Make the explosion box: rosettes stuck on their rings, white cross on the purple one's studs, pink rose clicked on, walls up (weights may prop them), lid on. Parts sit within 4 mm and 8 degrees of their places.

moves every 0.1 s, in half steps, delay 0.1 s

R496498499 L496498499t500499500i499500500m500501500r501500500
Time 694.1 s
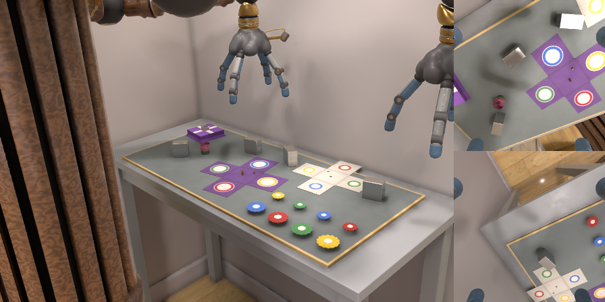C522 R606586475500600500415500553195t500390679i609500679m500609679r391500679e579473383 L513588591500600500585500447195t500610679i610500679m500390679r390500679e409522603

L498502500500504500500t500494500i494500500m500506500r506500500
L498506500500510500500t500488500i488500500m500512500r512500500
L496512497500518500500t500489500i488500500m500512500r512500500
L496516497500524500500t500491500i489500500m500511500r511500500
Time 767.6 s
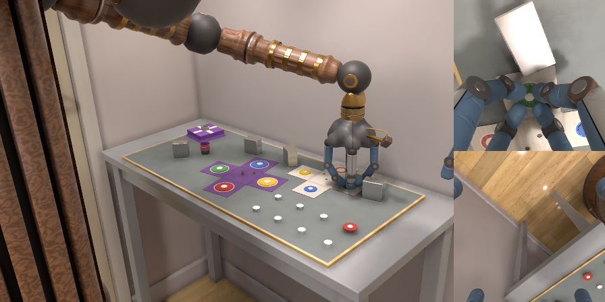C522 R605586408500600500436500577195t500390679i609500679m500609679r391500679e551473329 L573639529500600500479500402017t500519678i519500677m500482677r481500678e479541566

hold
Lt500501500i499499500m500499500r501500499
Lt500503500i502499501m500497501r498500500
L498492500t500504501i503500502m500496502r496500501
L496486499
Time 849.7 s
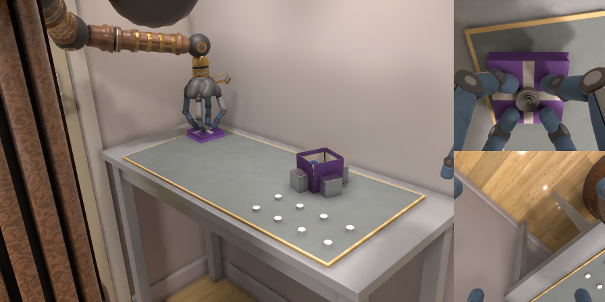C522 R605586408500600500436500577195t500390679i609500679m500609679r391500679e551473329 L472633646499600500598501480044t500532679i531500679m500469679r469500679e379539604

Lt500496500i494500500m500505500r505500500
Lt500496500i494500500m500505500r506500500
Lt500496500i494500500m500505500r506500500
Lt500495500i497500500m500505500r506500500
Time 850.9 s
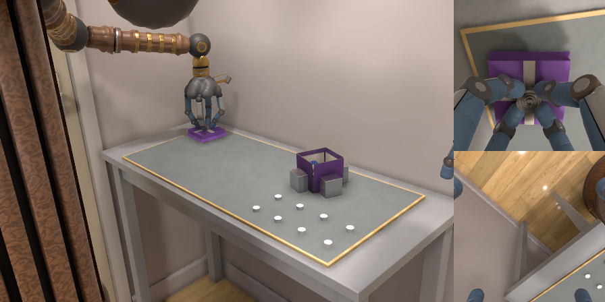C522 R605586408500600500436500577195t500390679i609500679m500609679r391500679e551474329 L473631644500600500598500479024t500522678i522501679m500478679r478501679e379540603

L552476430500504500500i483499491
L559480419500506500500
L561478419500506500500
L559478419500506500500e546506502
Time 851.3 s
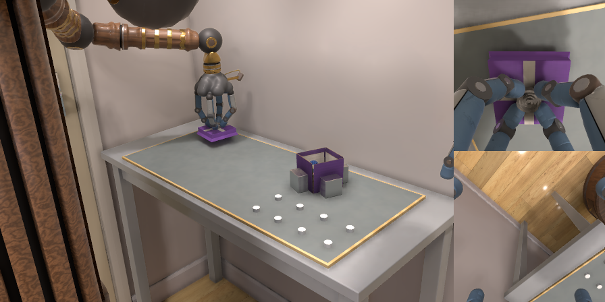C522 R605586408500600500436500577195t500390679i609500679m500609679r391500679e551473329 L484626629500600501597500476024t500522678i522501679m500478679r478501679e383538605

L557480419498506500500
L559480419498506500500
L559478419
L559478419500504500500
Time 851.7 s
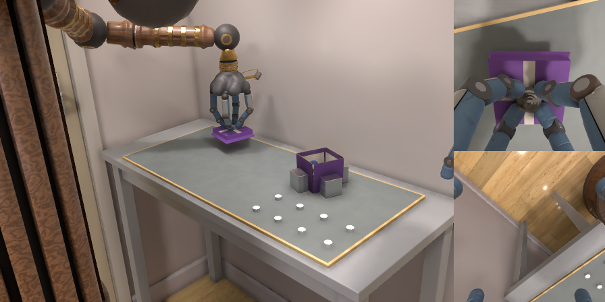C522 R605586408500600500436500577195t500390679i609500679m500609679r391500679e551473329 L498622611499600501596501472024t500522678i522501679m500478679r478501679e393538605

L559480419498506500500e563506496
L557480421498506500500e566508493
L557480419500506498500
L559478419500506498500
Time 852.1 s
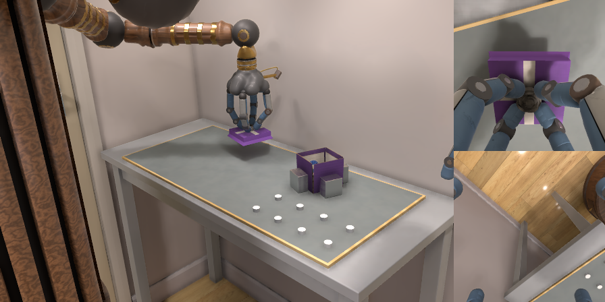C522 R605586408500600500436500577195t500390679i609500679m500609679r391500679e551473329 L512617593499600500595501468024t500522678i522501679m500478679r478501679e407539605

L559478421498506500500
L559480421498506500500
L557480419e577502480
L557478419500504500500e578502476
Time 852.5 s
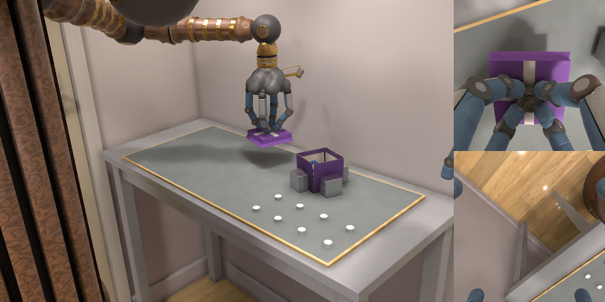C522 R605586408499600500436500577195t500390679i609500679m500609679r391500679e551473329 L526613575499600500593501464024t500522678i522501679m500478679r478501679e423537603

L557478421500506500500
L559478421500506498500
L557478419498506498500
L557480421498506498500
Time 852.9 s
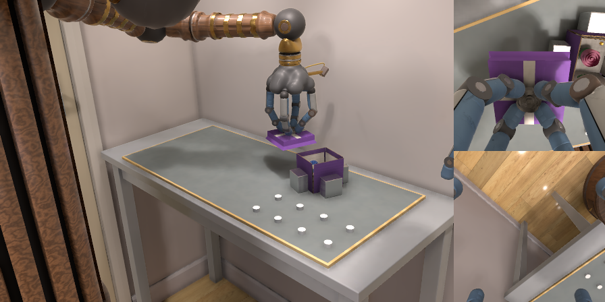C522 R605586408499600500436500577195t500390679i609500679m500609679r391500679e551473329 L539608557499600500592501460024t500522678i522501679m500478679r478501679e441536597

L557480421500506498500
L557484421e579496452
L552492428500504500500m499515493e569502451
L532512454
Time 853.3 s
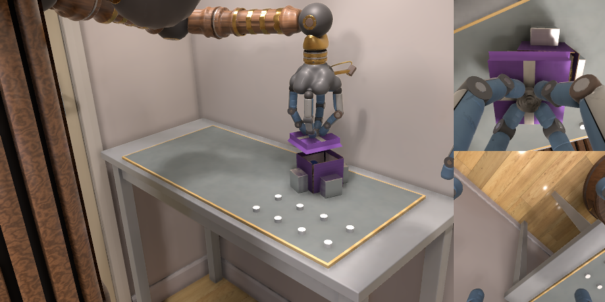C522 R605586408500600500436500577195t500390679i609500679m500609679r391500679e551473329 L553605540499600500590501457024t500522678i522501679m500478679r478501679e458534588

L511526481498502498500
L499522496
hold
hold
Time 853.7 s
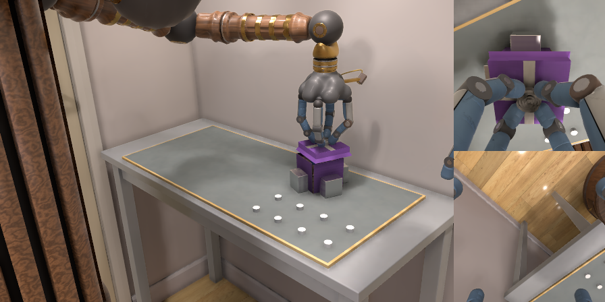C522 R605586408500600500436500577195t500390679i609500679m500609679r391500679e551473329 L556609535499600500590500456024t500522678i522501679m500478679r478501679e464536583

hold
L490504503
L481510504502502498500
L483514504
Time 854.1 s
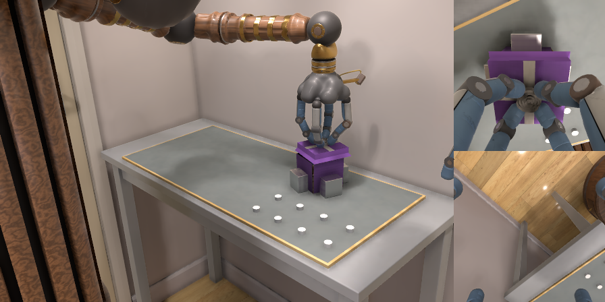C522 R605586408499600500436500577195t500390679i609500679m500609679r391500679e551473329 L555610535500600500590500455024t500522678i522501679m500478679r478501679e463536584

L490518501
L496520499
L498522500
L498520500
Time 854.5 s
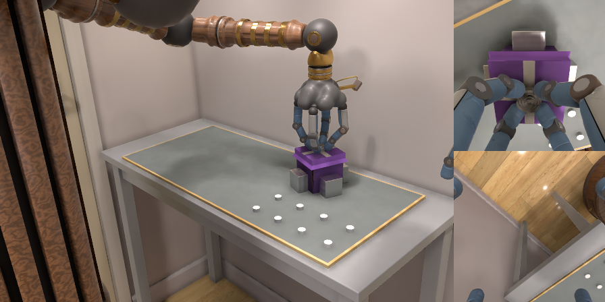C522 R605586408500600500436500577195t500390679i609500679m500609679r391500679e551473329 L554614536500600501589500455024t500522678i522501679m500478679r478501679e461538584

L498518500
hold
L496502501
hold
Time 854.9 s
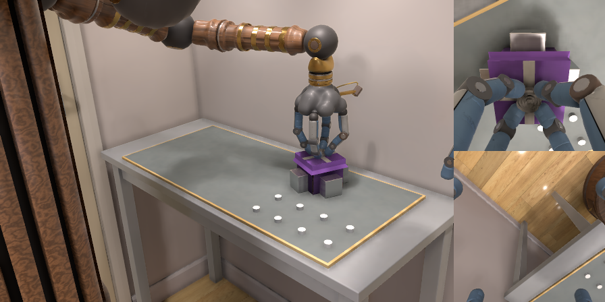C522 R605586408500600500436500577195t500390679i609500679m500609679r391500679e551473329 L554617535500600501589500455024t500522678i522501679m500478679r478501679e461540584

hold
Lt500492496i488499494m500511495r512498494
L496500501500500500500t500497498i496500498m500504498r504499498
Lt500501500i501500500m500499500r499500500
Lt500501500i501500500m500499500r499500500
Lt500502500i502500500m500498500r498500500
Lt500502500i502500500m500498500r498500500
Lt500506500i507500500m500494500r493499500
Lt500511500i514499500m500488500r486499500
L498500500t500514500i520499499m500482499r480499499
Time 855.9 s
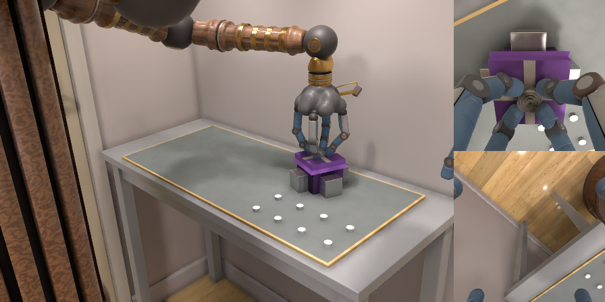C522 R605586408499600500436500577195t500390679i609500679m500609679r391500679e551473329 L554617536500600501589500455032t500526679i525501679m500475679r475501679e461540584

Lt500512500i518499499m500483499r481499499
Lt500509500i509499500m500490500
Lt500506501i500500501m500499501r499500501
Li496500501m500503501r505500501
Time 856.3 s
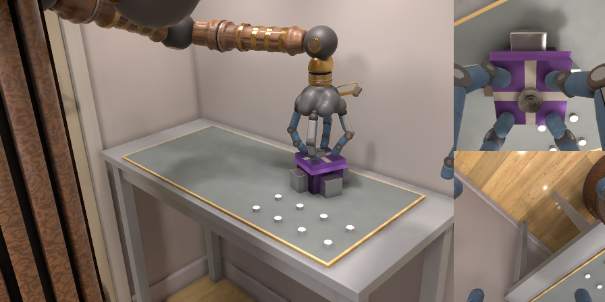C522 R605586408500600500436500577195t500390679i609500679m500609679r391500679e551473329 L554618536500600501589500455064t500540678i544500678m500457678r455500678e461540584

Lt500501500i499500500m500501500r500500501
Lt500497500i497500500m500502500r503500500
Lt500491497i487500496m500513496r512500496
Lt500481492i472500488m500528488r527500489
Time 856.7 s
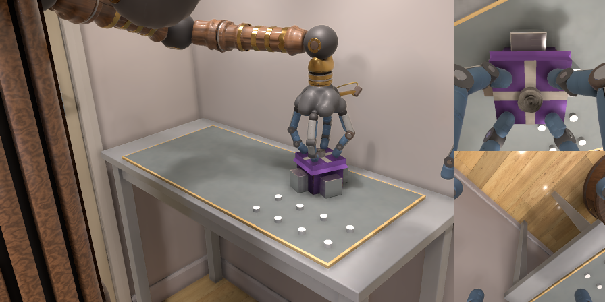C522 R605586408500600500436500577195t500390679i609500679m500609679r391500679e551473329 L554617536500600500589500455064t500543679i542500679m500459679r457500679e461540584

Lt500477489i466500483m500534483r533500484
L496494499t500506503i510500504m500489504r491500504
L496482499t500515507i521499508m500477509r481500508
L498466500t500516507i524499508m500474509r479499508
